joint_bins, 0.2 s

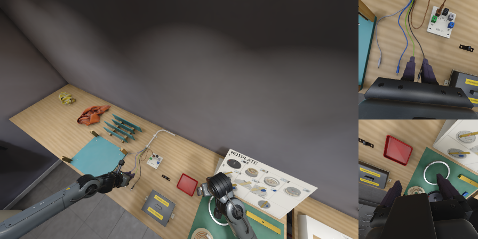R joints -21 7 -17 135 0 -113 19, 274 -167 212, 0 0 -100, 0 -100 0, 94. L joints 52 60 -96 100 -27 -22 -98, 438 273 89, 33 -23 -92, -52 -85 3, 20. Torso joints 726. Base. Camera 232 -10 918, 58 -8 -81, -14 -99 0

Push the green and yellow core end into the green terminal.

128 128 128 128 128 128 128 255 136 124 129 124 89 128 147 54 128 128 128 128
